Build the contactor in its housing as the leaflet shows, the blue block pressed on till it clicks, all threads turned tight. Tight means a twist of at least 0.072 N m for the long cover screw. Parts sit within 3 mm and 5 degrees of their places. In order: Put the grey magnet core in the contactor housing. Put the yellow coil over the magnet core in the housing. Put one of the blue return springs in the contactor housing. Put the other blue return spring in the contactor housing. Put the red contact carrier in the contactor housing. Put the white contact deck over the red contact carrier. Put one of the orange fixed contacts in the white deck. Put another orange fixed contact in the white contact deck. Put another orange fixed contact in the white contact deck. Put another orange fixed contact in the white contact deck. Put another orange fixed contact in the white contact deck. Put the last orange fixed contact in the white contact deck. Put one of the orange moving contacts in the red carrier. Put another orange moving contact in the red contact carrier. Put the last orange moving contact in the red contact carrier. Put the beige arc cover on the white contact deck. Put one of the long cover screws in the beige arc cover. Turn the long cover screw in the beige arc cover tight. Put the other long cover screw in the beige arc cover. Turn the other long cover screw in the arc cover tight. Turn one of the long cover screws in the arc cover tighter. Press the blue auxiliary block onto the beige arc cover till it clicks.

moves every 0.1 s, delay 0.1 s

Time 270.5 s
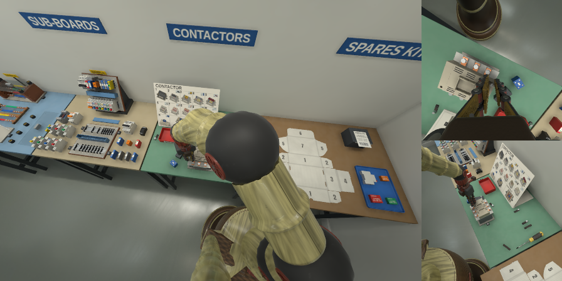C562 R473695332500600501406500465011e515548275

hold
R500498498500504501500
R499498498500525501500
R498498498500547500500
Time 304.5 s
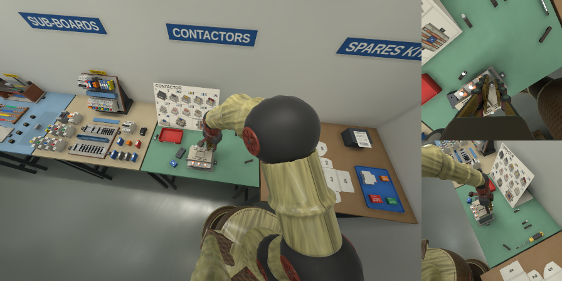C562 R505695347500600501582500442015e531547281

R497499499500436500500
R497499499500436500500
R497498498500437500500
R497498497500437500500
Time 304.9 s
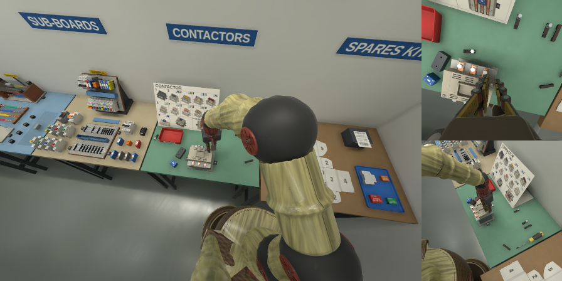C562 R503695347500600501597500526015e530547282

R497498496500437500500
R498499495500436500500
R499498496500436500500
R500498495500436500500
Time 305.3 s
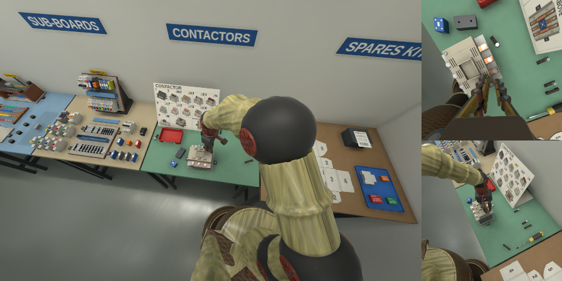C562 R502695346500600500542500591015e529547281

R500498495500437500500
R501498495500437500500
R501498496500437500500
R502498496500436501500
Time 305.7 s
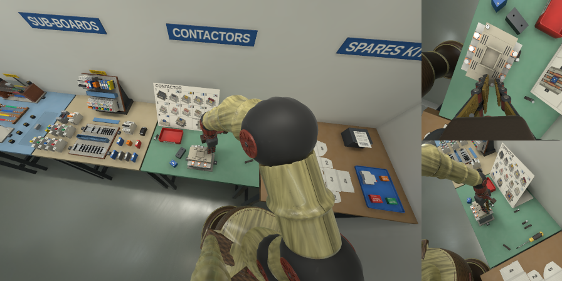C562 R502695345500600500467500594015e529547281

R503498496500436501500
R504498497500437500500
R504499498501437500500
R503500498500450500492
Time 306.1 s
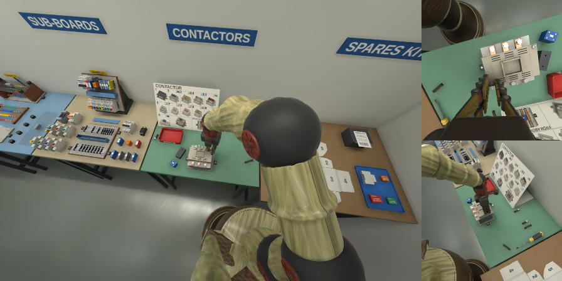C562 R503695344500600500403500525015e530546280

R502499498500473500500
hold
hold
hold
